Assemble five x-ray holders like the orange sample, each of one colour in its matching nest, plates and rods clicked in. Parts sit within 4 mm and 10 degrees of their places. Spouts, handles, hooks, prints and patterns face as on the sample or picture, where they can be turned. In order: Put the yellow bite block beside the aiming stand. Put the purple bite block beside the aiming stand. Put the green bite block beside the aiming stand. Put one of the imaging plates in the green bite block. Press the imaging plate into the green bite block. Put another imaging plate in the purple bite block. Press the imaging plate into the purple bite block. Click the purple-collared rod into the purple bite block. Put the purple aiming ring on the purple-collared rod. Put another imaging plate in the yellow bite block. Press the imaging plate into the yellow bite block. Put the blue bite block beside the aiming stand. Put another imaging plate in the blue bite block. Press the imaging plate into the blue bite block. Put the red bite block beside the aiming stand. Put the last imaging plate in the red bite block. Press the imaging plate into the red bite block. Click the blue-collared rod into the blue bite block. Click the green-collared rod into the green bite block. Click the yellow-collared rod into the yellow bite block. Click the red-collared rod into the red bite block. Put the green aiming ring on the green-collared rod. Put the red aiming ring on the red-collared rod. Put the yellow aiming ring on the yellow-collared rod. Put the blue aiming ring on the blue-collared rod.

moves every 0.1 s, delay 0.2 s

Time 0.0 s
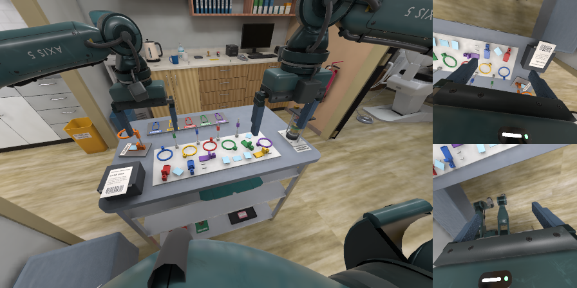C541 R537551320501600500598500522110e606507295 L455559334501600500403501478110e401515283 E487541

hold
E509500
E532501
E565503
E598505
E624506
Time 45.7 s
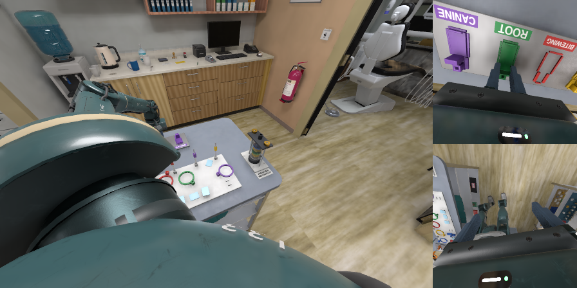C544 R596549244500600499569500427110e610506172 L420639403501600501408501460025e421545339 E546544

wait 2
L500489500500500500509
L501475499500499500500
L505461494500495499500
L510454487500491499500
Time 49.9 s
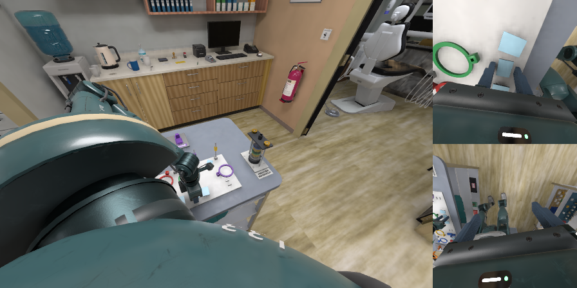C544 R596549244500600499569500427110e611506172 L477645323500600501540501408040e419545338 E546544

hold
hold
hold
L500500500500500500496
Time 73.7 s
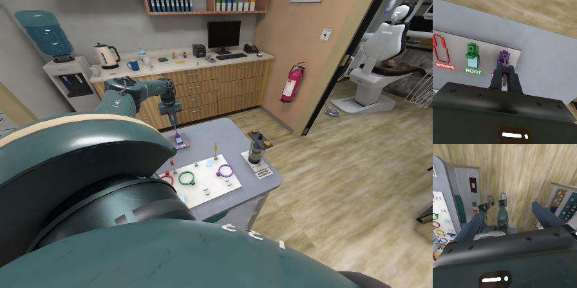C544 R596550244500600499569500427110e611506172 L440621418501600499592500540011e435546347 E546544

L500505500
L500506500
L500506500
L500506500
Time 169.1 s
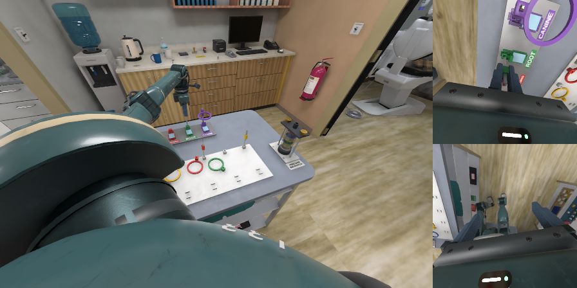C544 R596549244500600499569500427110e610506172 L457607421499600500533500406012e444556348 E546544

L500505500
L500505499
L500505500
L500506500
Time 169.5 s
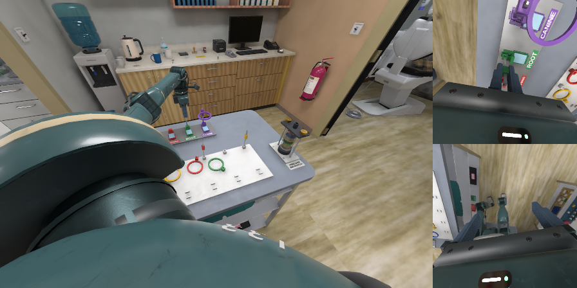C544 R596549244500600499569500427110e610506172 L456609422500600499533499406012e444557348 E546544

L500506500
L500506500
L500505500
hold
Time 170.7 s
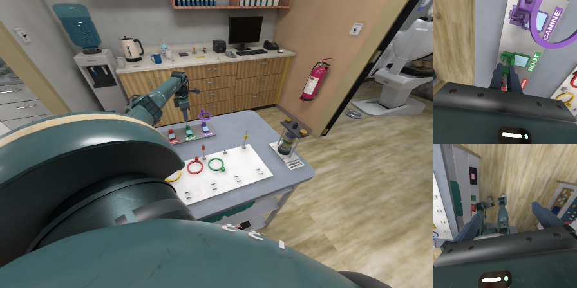C543 R596549244500600500569500427110e610506172 L456614422501600500533500406012e445558348 E546544

L500524496496501501500
hold
hold
hold
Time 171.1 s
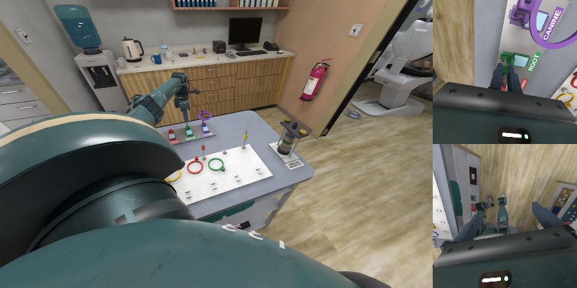C543 R596550245500600500569500427110e610506173 L456614423500600500533500406012e445558349 E546544

L500512499498500500500
L499502500499500500515
L499500501
L500500500
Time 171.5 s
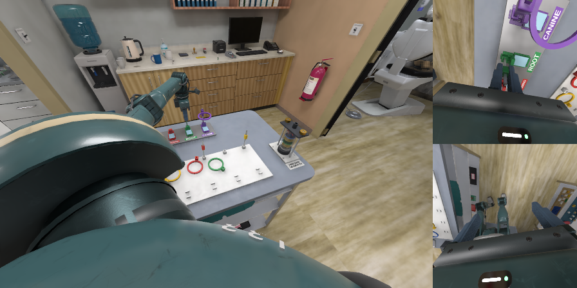C543 R596550244500600500569500427110e610506172 L456614422500600500533500406012e445558348 E546544

hold
hold
hold
L500489500
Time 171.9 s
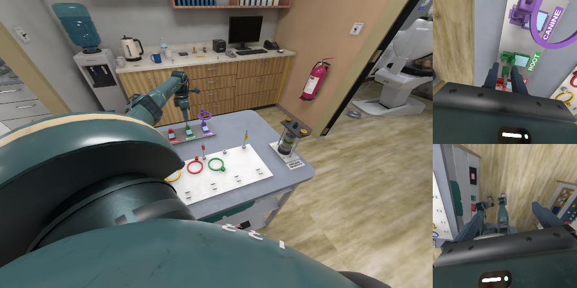C544 R596549244500600499569500427110e610506172 L456613422500600499533499406027e445558348 E546544

L501476500500500499506
L503461499
L508454496500500500500
L522458489
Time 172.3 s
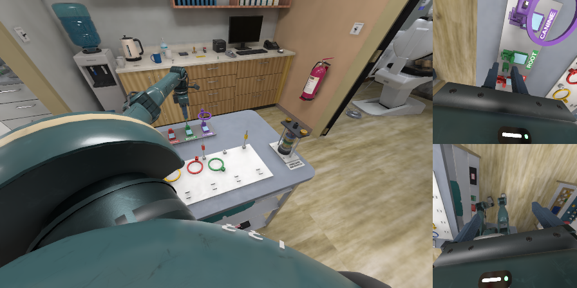C544 R596549244500600499569500427110e610506172 L457607421501600499533499406032e444556348 E546544

L538468481
L548481476
L550491474e507510500
L552497473
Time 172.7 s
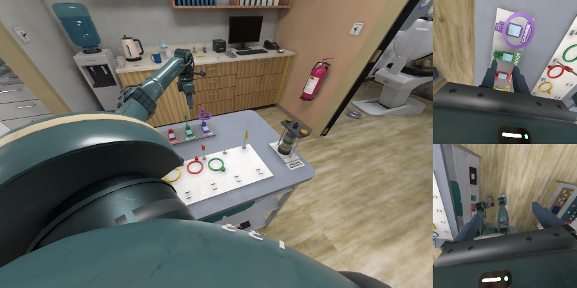C544 R596549244500600499569500427110e611506172 L468590416500600500533500406033e441553348 E546544

L552499474e513506502
L552501474e513500503
L553502473e516499504
L552502473e520499504
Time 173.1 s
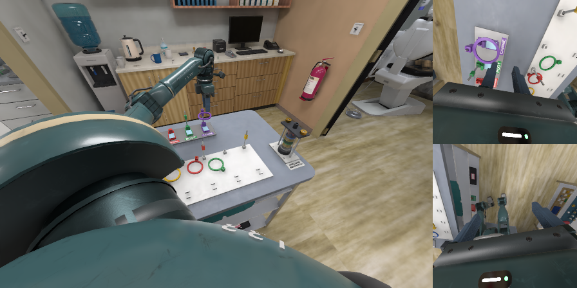C544 R596549244500600499569500427110e611506172 L490589405500600500533500406033e445556348 E546544

L552503473e524501504
L552504474e525499503
L552506474
L550508475
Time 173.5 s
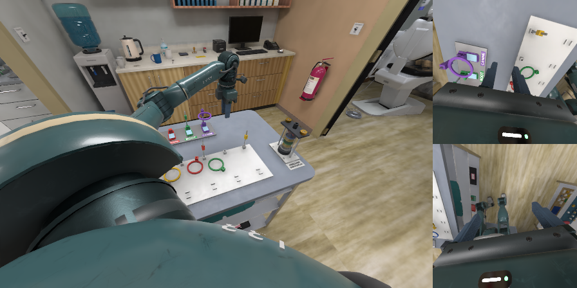C544 R596549244500600499569500427110e611506172 L512590393500600500533500406033e454556350 E546544

L546514476
L533526483
L517537491
L505534497
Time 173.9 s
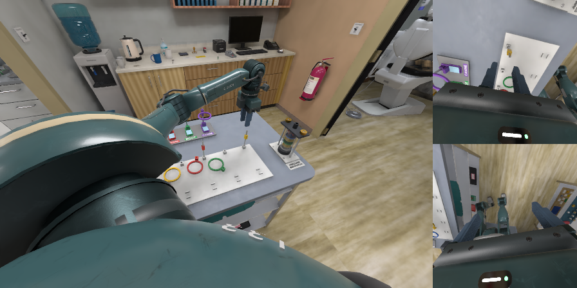C544 R596549244500600499569500427110e610506172 L533595383500600499533499406033e467558350 E546544

L501524499
L500513500
hold
hold
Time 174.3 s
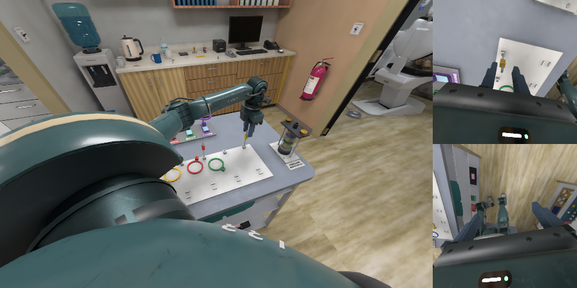C544 R596549244500600499569500427110e611506172 L536608382500600499533499406033e470563348 E546544

hold
L499505502
L498511504501500500500
L498515503
L499515501
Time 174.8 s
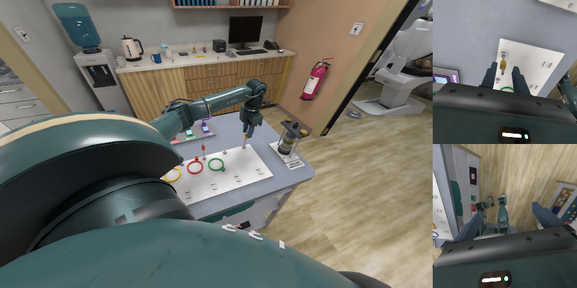C544 R596549244500600499569500427110e611506172 L535609382500600500533500406033e470564348 E546544

L500512500
L500509500
L500505500
L500502500
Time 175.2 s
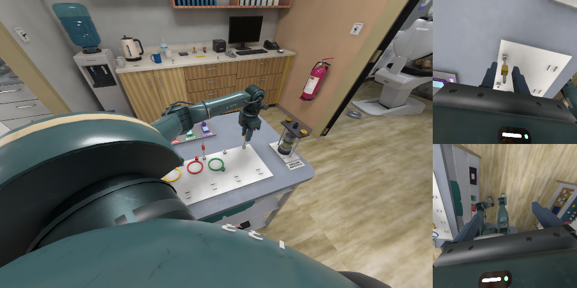C544 R596549244500600499569500427110e610506172 L535615383500600500533500406033e469566347 E546544

hold
L500500500500500500467
hold
hold
hold
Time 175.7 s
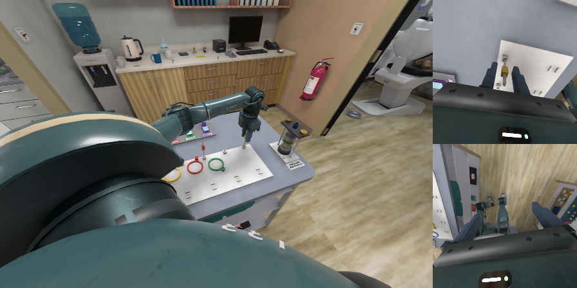C544 R596549244500600499569500427110e611506172 L535616383500600500533500406027e469566347 E546544

hold
hold
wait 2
L500490500
L497480501
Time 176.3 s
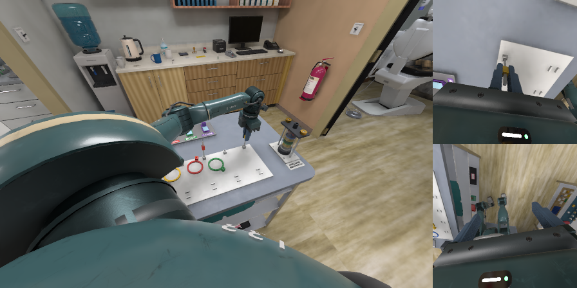C544 R596549244500600499569500427110e611506172 L535616383500600500533500406011e469566347 E546544

L481475504
L462476507
L448482510499500500500
L443490510
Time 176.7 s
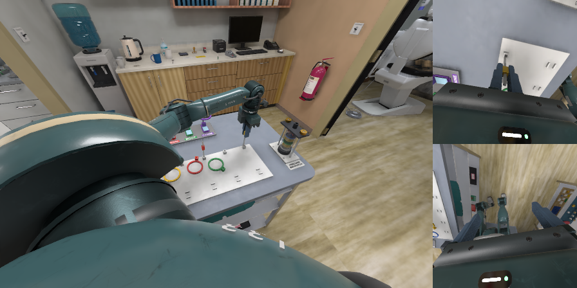C544 R596550244500600499569500427110e610506172 L532609383500600501533501406011e466563349 E546544

L441495510
L442496510
L440497511
L441498511
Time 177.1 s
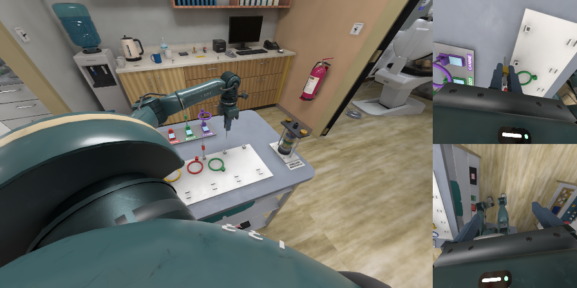C544 R596549244500600499569500427110e611506172 L509604388500600500533500406011e446559348 E546544

L440498511
L440499511
L441499511499499500500
L441498511
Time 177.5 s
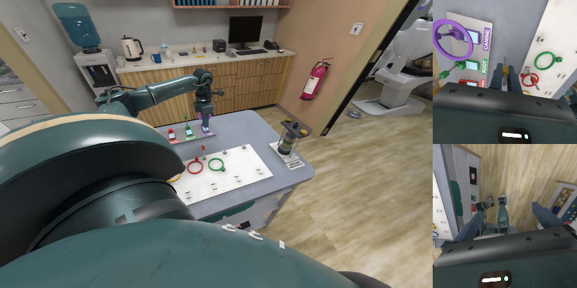C544 R596549244500600499569500427110e611506172 L480602393500600500533500406011e424548341 E546544

L440498511
L440498511
L440499510500500501500
L440499511
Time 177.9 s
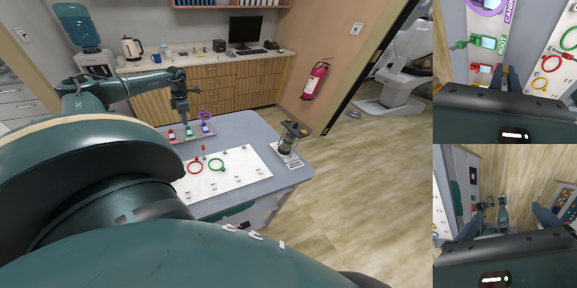C544 R596549244500600499569500427110e611506172 L458601397500600500534499406011e416540336 E546544

L440500511
L441502511
L445505510
L451509509
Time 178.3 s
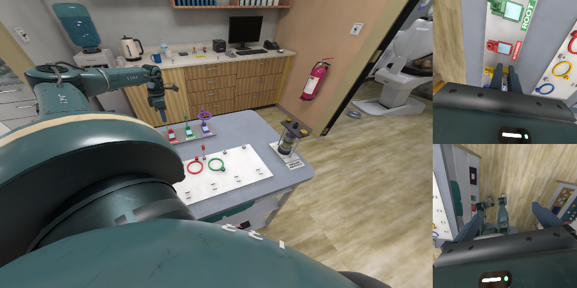C544 R596549244500600499569500427110e611506172 L432601402500600499534500406011e411533332 E546544

L468513505
L483515502
L493510501
hold
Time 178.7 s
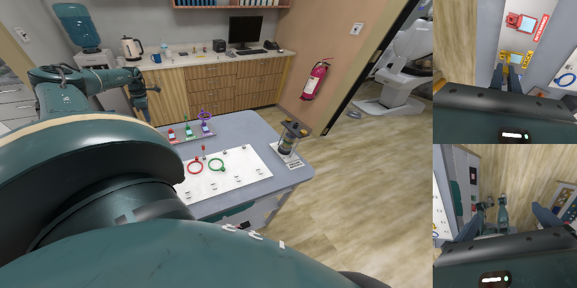C544 R596549244500600499569500427110e611506172 L412605405500600499534499406011e412534332 E546544

hold
hold
L501500501
L501502501501501499500
L501504501
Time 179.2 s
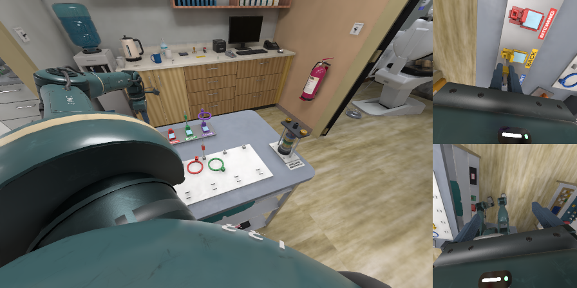C544 R596549244500600499569500427110e611506172 L411607405500600500533500406011e412535333 E546544

L500504500
L500504500
L500505500
L500506500
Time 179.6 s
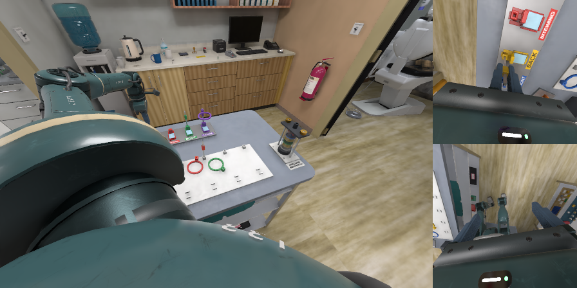C544 R596549244500600499569500427110e611506172 L411608406501600500533500405011e412536333 E546544

L500506500
L500506500
L500506500
L500504500
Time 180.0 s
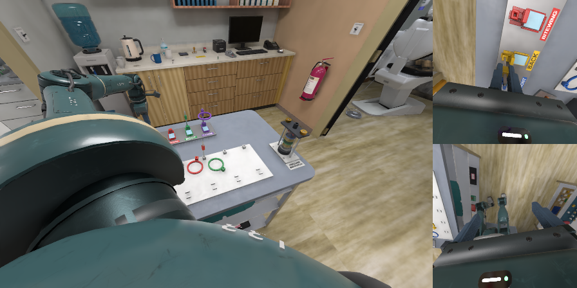C544 R596549244500600499569500427110e611506172 L411611406501600500533500405011e413537333 E546544

L500502500
hold
hold
L500504499
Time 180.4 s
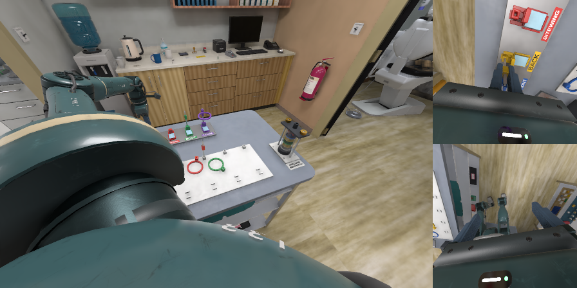C544 R596549244500600499569500427110e611506172 L411613406500600500533500405011e413537334 E546544

L501508498499500500500
L502513498
L504518497497501500500
L504523496
L505526496496502499500
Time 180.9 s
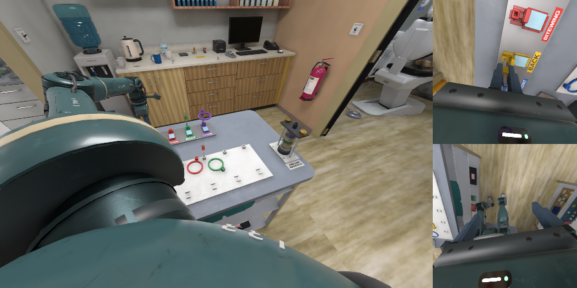C543 R596550244500600500569500427110e610506172 L411613406500600501533501406011e413538334 E546544

L505527496
hold
hold
L502513498497500500500
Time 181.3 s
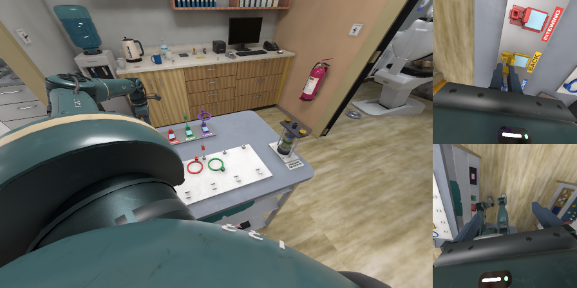C543 R596550245500600500569500427110e610506173 L410613407500600501533501405012e413539335 E546544

L500503500499500500515
L499501500499500499500
L500500500
hold
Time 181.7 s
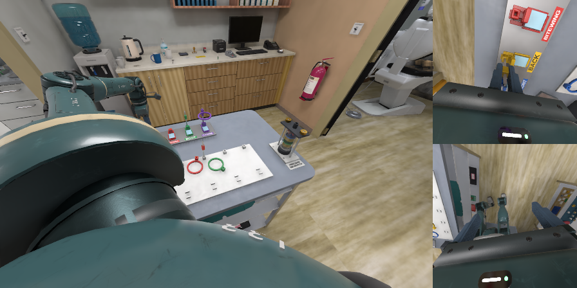C544 R596549244500600499569500427110e611506172 L411613406500600501533501405017e413537333 E546544

L500499500
hold
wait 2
L500488500
L500473500500500500506
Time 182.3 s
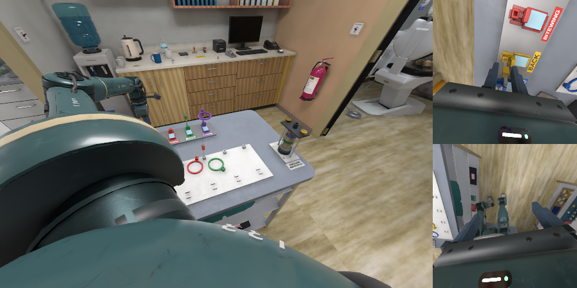C544 R596549244500600499569500427110e611506172 L411613406501600500533500405026e413538334 E546544

L500456501
L505448499
L522457489e489480487
L541473478
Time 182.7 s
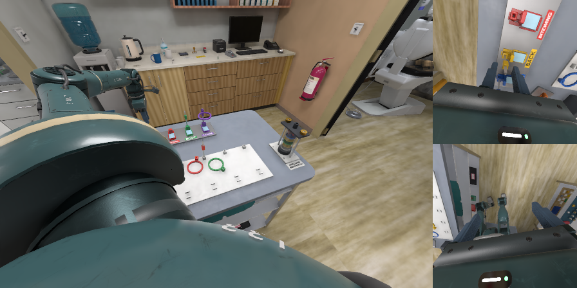C544 R596549244500600499569500427110e611506172 L411603406501600500533500405032e411534332 E546544

L552486471
L555493469
L556498469
L556500470499499499500
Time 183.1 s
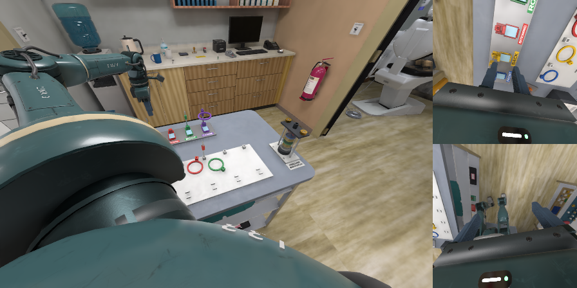C544 R596549244500600499569500427110e611506172 L425589398500600501532501405032e407525326 E546544

L556501470
L556501469
L556503469
L555506470
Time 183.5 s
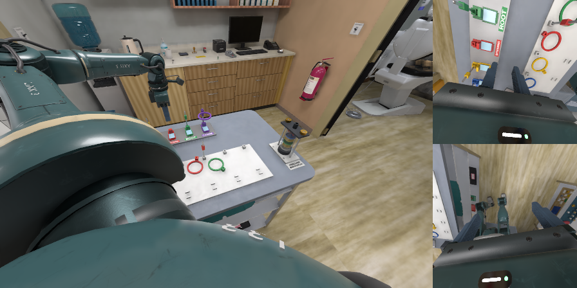C544 R596549244500600499569500427110e611506172 L449588385500600500533500406032e406522325 E546544

L554511470
L550517472
L540529478
L527537485
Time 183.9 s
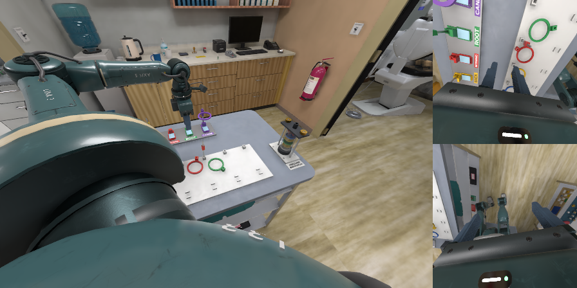C544 R596549244500600499569500427110e611506172 L472591372500600500533500406032e410530331 E546544

L514536491
L504527497500500500500
L500514500
hold
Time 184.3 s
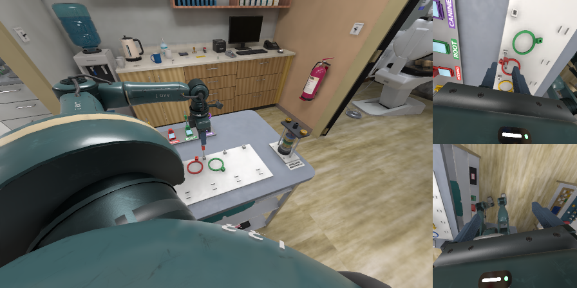C544 R596549244500600499569500427110e610506172 L485604365500600500533500406032e416542336 E546544

hold
hold
L499506500
L499512500
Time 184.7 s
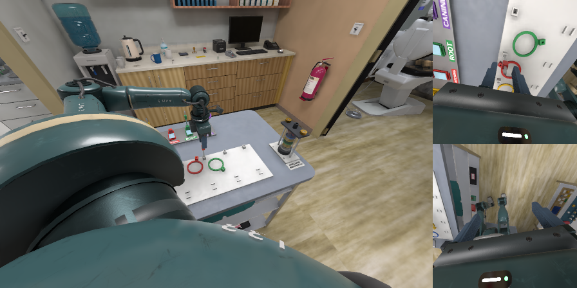C544 R596549244500600499569500427110e611506172 L485608365500600500533500406032e417543336 E546544

L499515499
L500514499
L500511500
L500508500
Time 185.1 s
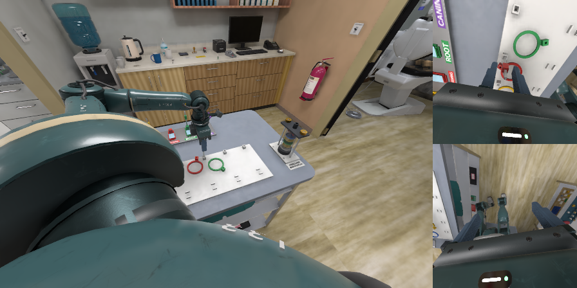C544 R596549244500600499569500427110e611506172 L485613365500600500533500406032e417544336 E546544

L500505500
hold
hold
L500500500500500499467
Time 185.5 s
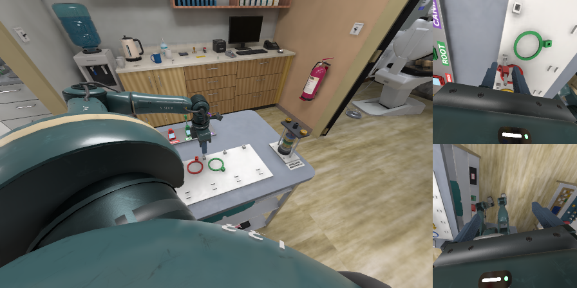C544 R596549244500600499569500427110e611506172 L485616365500600500533500406032e417545337 E546544

hold
hold
hold
hold
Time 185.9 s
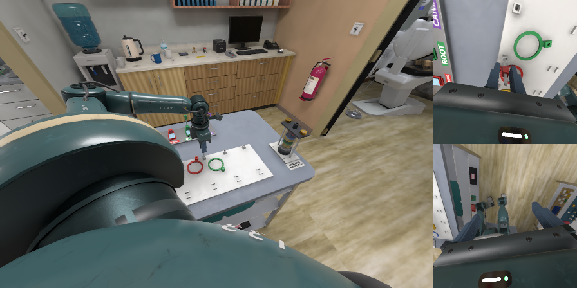C544 R596549244500600499569500427110e611506172 L485616365501600500533500406017e417545337 E546544

hold
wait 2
L500490500
L498480503
L487473513
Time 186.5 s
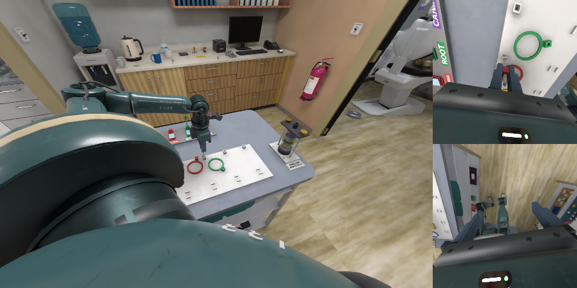C544 R596549244500600499569500427110e611506172 L485616365501600500533500406012e417545336 E546544

L475472525
L465475534
L460482539500500501500
L458486541
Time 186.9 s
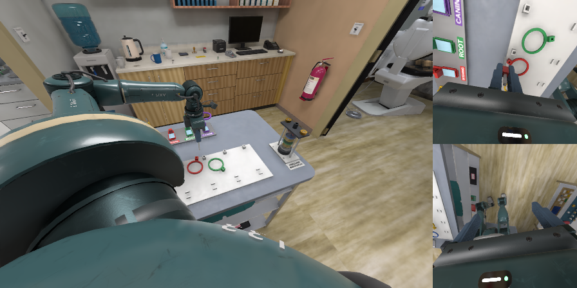C544 R596549244500600499569500427110e611506172 L478604372501600500533500406012e414538335 E546544

L458489541
L457490542
L457492542
L457496543
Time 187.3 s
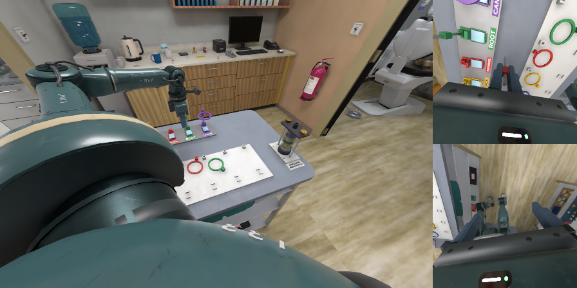C544 R596549244500600499569500427110e611506172 L460598389501600500533499406012e412533333 E546544

L457502543501501501500
L461512538
L469521530
L482524518
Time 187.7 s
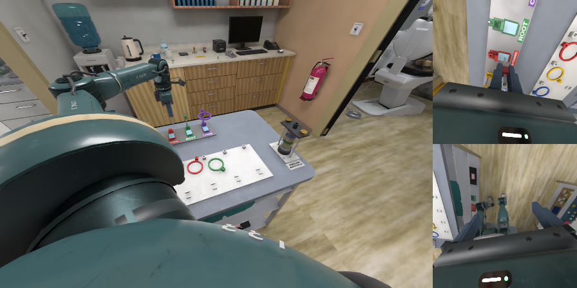C544 R596549244500600499569500427110e611506172 L441597407501600500533499406012e416540336 E546544

L493522508
L498514502
L500505501500500501500
hold
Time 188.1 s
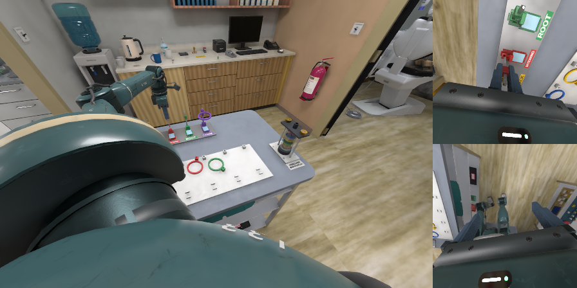C544 R596549244500600499569500427110e611506172 L434606414501600500533500406012e422549340 E546544

L501500500
hold
L499502499
L498504499501500499500
